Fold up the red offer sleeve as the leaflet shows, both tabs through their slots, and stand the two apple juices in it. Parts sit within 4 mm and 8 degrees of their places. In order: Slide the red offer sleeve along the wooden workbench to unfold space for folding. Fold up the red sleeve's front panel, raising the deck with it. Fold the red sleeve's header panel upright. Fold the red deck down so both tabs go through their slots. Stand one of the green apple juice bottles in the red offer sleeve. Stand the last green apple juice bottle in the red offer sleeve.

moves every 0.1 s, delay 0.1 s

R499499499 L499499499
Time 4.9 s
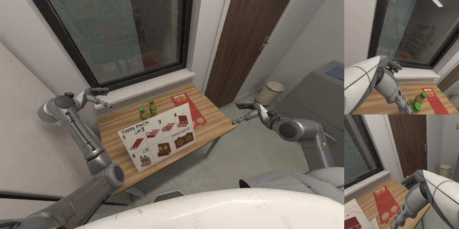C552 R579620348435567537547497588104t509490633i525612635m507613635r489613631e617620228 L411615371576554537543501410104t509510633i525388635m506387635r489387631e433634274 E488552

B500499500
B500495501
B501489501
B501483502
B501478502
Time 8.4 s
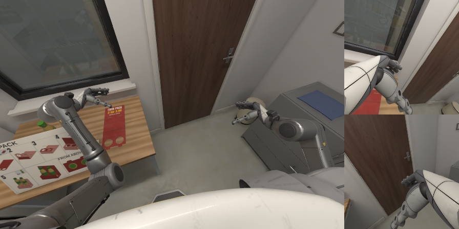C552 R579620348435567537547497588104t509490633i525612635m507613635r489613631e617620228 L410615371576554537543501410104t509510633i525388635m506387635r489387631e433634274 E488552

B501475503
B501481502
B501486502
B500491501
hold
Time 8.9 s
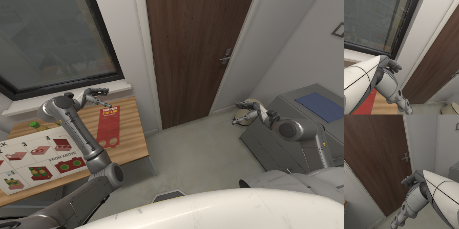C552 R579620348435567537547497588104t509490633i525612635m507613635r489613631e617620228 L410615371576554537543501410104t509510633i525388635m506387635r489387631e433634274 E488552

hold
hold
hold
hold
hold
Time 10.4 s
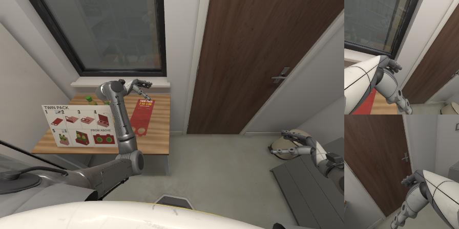C550 R625620293461567563584497554104t509490633i525612635m507613635r489613631e600621169 L489615395584554495494501400104t509510633i525388635m506387635r489387631e461634299 E517550

E623491
E594493
E558496
hold
hold
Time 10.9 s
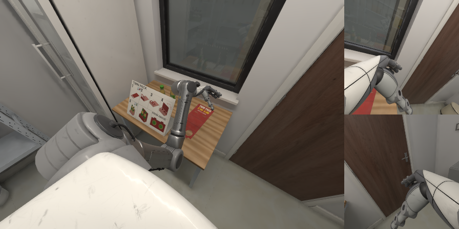C548 R638621227495567574599497510104t509490633i525612635m507613635r489613631e559622129 L565616380573554457449501414104t509510633i525388635m506387635r489387631e496635307 E544548

hold
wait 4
Li499500500m500507500r500502500
Li496500500m499528494r499521500
Li493500500m499554474r499555485
Li493500500m500554451r500562458
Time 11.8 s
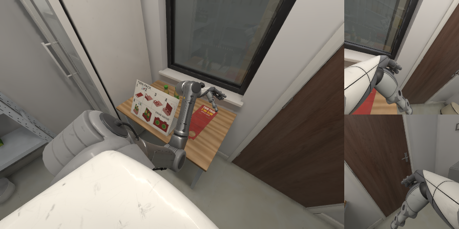C548 R638621225496567574600497509104t509490633i525612635m507613635r489613631e558622128 L566616379572554457448501415096t509510633i522387635m506409632r488402632e497635307 E545548

Lm501531458r501541444
Lm501509478r502514458
Lm501502492
Lm500501494
hold
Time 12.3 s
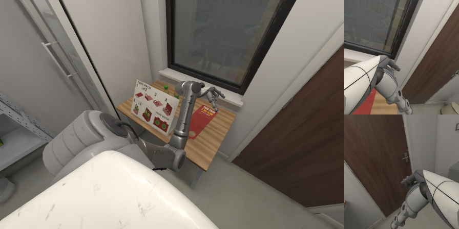C548 R638621225496567574600497509104t509490633i525612635m507613635r489613631e558622128 L566616379572554457448501415074t509510633i517388634m507453583r489457572e497635307 E545548

Lm500500498
hold
Ri500501500
Rt502515504i501508497m500504500r500501500
Rt507547504i502524487m500515497r499510497
Rt514581491i503532480m499531492r497518493
Rt518592470i503535471m498540483r494533482
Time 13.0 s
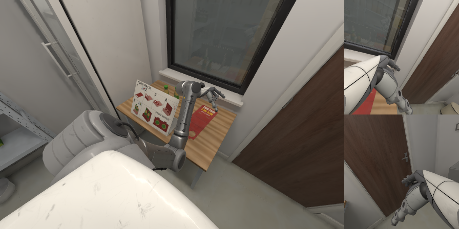C548 R638621225496567574600497509089t513520638i526627628m507624634r488620630e558622128 L566616379572554457448501415074t509510633i517388634m507453580r490457572e497635307 E545548

Rt514567466i502522480m498534479r494527483
Ri501511488m499514489r496515489
Rt503513487i501505494m500508491r498510490
Ri501504496
hold
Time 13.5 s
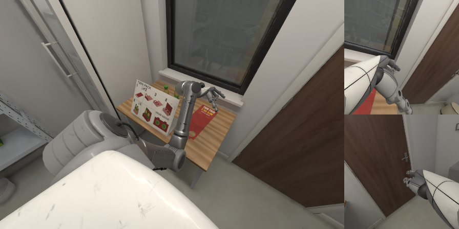C548 R638621225496567574600497509038t530603602i529652608m505663612r481653608e558622128 L566616379572554457448501415074t509510633i517388634m507453580r490457572e497635307 E545548

Ri500504495r500502498
Ri500502497
R498499501i500501499
R497498504502500502500i500499501
R494496510506499504500e503502504
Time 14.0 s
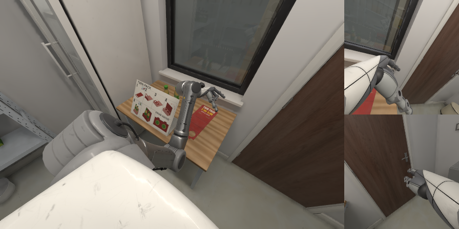C548 R638621225496567574600497509040t530604601i529656603m505665610r481657605e558622128 L566616379572554457448501415074t509510633i517388634m507453580r490457572e497635307 E545548

R490494517511498507500e503503505
R486491524515497512500e505506508
R484487529519497516500e506508511
R482484533523497519500e506509512
R482480535526497524500e507510514
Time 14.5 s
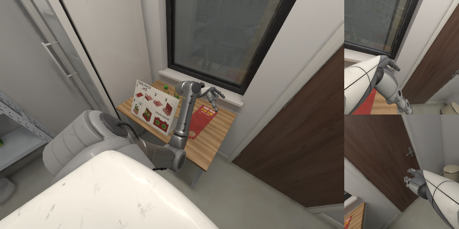C548 R632616238481543588598515514039t530604601i529655605m505665610r481657605e561625133 L566616379572554457448501415074t509510633i517388634m507453580r490457572e497635307 E545548

R482476536529496529500e508511517
R485473535531496534500e508512520
R489473533532496539500e509512523
R493473532531494543500e510513525
R497474532530493546500e512513527
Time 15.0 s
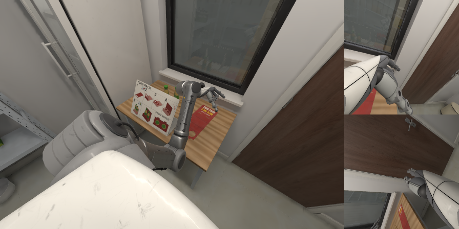C548 R624600256469474591573555540039t530604601i529655605m505665610r481657605e565631143 L566616379572554457448501415074t509510633i517388634m507453580r490457572e497635307 E545548

R502478532529491549500e513512529
R507486533526490552500e513511531
R511496537523489555500e514510533
R512508542519487558500e514509534
R511522549515486561500e515508534
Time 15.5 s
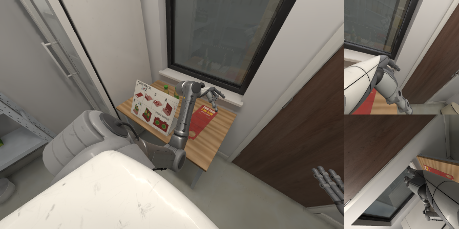C548 R630591274510422561500562579039t530604601i529655605m505665610r481657605e572637159 L566616379572554457448501415074t509510633i517388634m507453580r490457572e497635307 E545548

R505536555510485562500e515506534
R495549562504483562500e515504534
R482558565499482561500e515502534
R469565567495482561500e516500534
R458566569489482560500
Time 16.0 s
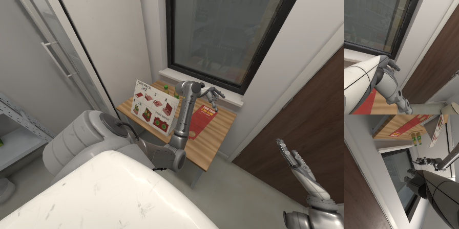C548 R631617306565462565432507573039t530604601i529655605m505665610r481657605e578639178 L566616379572554457448501415074t509510633i517388634m507453580r490457572e497635307 E545548

R452556571481484556500
R451542566474486549500e534486551
R448531555470487541500e536481552
R443526540468487535500e534477550
R440521526467488530500e531475547
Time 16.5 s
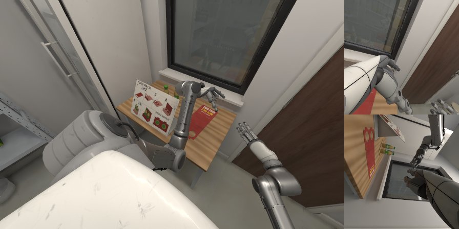C548 R604646340545547576430466562039t530604601i529655605m505665610r481657605e591634203 L566616379572554457448501415074t509510633i517388634m507453580r490457572e497635306 E545548

R441517513467489525500e528474545
R445514502468491520500e525473541
R452511493469492515500e521473537
R460508486471493511500e517474534
R468504483473494508500e513476530
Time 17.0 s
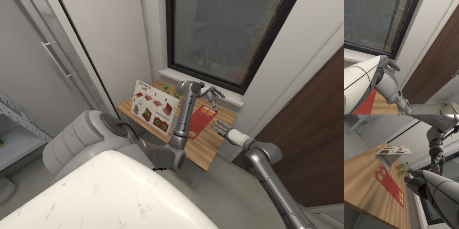C548 R574658342508592539431477568039t530604601i529655605m505665610r481657605e602622223 L566616379572554457448501415074t509510633i517388634m507453580r490457572e497635306 E545548

R475501482477495505500e510479526
R481500483481496503500e508483521
R486499486485498501500e506486517
R491498489489499501500
R495497493494499501500
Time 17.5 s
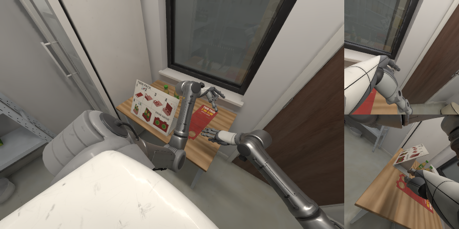C548 R562659333500600504427498568039t530604601i529655605m505665610r481657605e605614232 L566616379572554456448501415074t509510633i517388634m507453580r490457572e497635306 E545548

hold
R500499498499500500500
hold
R500499499
hold
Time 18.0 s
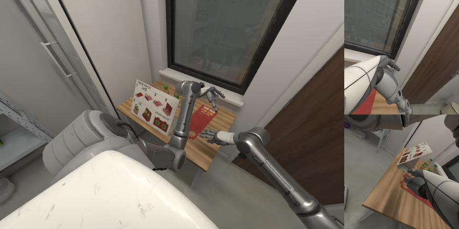C548 R561659332500600500427500568039t530604601i529655605m505665610r481657605e605613233 L566616379572554456448501415074t509510633i517388634m507453580r490457572e497635306 E545548

hold
hold
R499498498
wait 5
R500512499 L500498498504500502500t501497501i500505502e492502504
R500526499 L500498498509499505500t501494501i500509502e482505507
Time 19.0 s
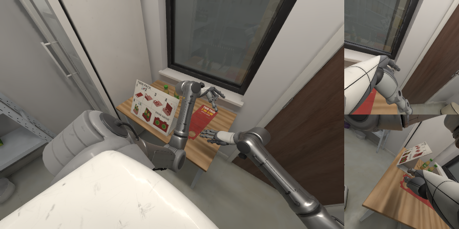C548 R561659332500600500427500568039t530604601i529655605m505665610r481657605e605614233 L566616379572554457448501415074t509510633i517388634m507453580r490457572e496635307 E545548

R499537498 L498499499513499507500t502491501i500512501e476506509
R499541499 L496501501514499507500t502490500i500511500e474505510
R499541499 L493504504515499507500t502491499i500509498e471505511
R500538499 L491508507516498508500t502491498i500509495e467505513
R500532498 L487513511516498508500t502491495i500508494e460504515
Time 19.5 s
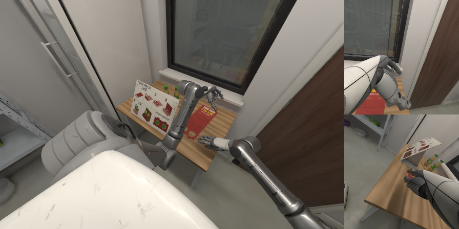C548 R561680332500600499427500568039t530604601i529655605m505665610r481657605e598620232 L564618381564572474449516416050t511496634i517406635m507453580r490457572e481639312 E545548

R499525498 L484517514516499508500i500504495e455501516
R500513499 L482522516516499508500t501495495i499504495e457500512
L481527517516499507500t501496497i499500500e466501503
L480532518516498507500t501490499i501509499m500500499r500499498
L481536518516498508500t500500499i500501499m500501500r500499500
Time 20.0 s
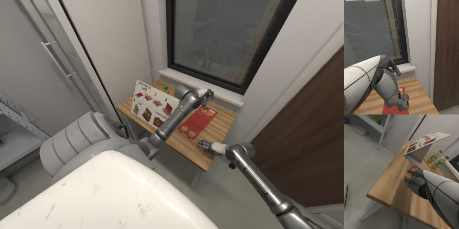C548 R562689331500600500427500568039t530604601i529655605m505665610r481657605e596622232 L555630391553585499447532422036t513485627i516413628m507453580r490457572e461640315 E545548

R500499498 L483541515515498508500t500498500i501503500m500500499
L484544514515498508500t500489498i501510498m500500497r500500498
L487546511515499507500t500501499i500498499m500500501r500501500
L490548508514499507500t500499499i500500499m500500501
L493550504513498507500t500502497i500498497m500500502
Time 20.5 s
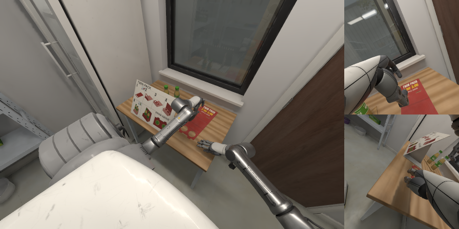C548 R561689331500600500427500568039t530604601i529655605m505665610r481657605e596622232 L546654400540588524443545431026t514479626i517420626m507453579r490457570e454643307 E545548

L496549502512498505500t500502497i499498498e508506482
L498547500507499503500t499505500i499495501e504503490
L499542499
L499535500
L500527499i500499500
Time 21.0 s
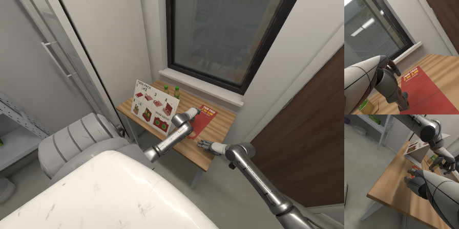C548 R561689332500600500427500568039t530604601i529655605m505665610r481657605e596622232 L544679402534587536441550436034t514484625i516415626m507453580r490457571e457645301 E545548

L500514499
hold
hold
hold
hold
hold
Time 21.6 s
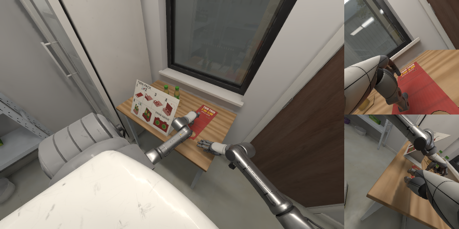C548 R561689332500600500427500568039t530604601i529655605m505665610r481657605e596622232 L544685403534587537442550436035t514485625i516414626m507453580r490457571e458645300 E545548

L500498498
L500497498
hold
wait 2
L501508498
L502516497
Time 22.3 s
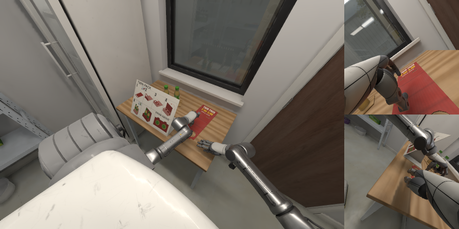C548 R561689332500600500427500568039t530604601i529655605m505665610r481657605e596622232 L544685403534587537442550436035t514485625i516414626m507453580r490457571e459645300 E545548

L501517497
L500514498
L500511499
L499507498
L495503492
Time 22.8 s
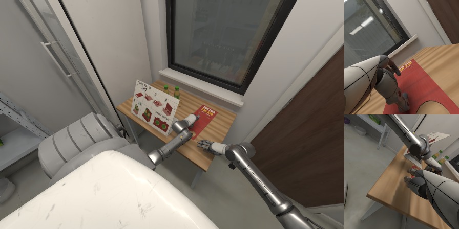C548 R561689332500600500427500568039t530604601i529655605m505665610r481657605e596622232 L545693402534587537442550436034t514484625i516414626m507453580r490457571e461645299 E545548

L491502486
L486502478
L482501473t499505501
L479501469
L479501467t499507501
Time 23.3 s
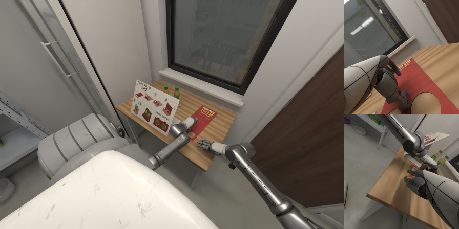C548 R561689332500600500427500568039t530604601i529655605m505665610r481657605e596622232 L538693393534587537442550436031t514481625i516414626m507453580r490457571e453647289 E545548

L479501466
L478502466t499507501
L478502467t499507501
L479502467t498508501
L479502467
